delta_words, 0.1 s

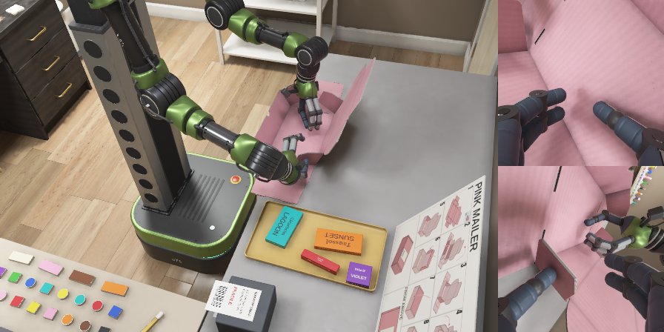R 64 1018 948, 37 37 85, -27 -83 49, 53, tips 0 -36 145, 12 34 146, -12 34 146. L 101 1067 1107, 7 82 -57, -37 55 75, 29, tips 0 22 144, 12 -24 146, -12 -25 147. Base. Camera 1096, -7 75 66, 100 9 0

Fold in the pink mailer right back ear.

R right 4 up 4 away 33 tipaway 0 close 1t500501500i500499500m500500500 L left 4 down 16 away 3 tipleft 1 open 37t500537502i500500500m500500500 B500500500
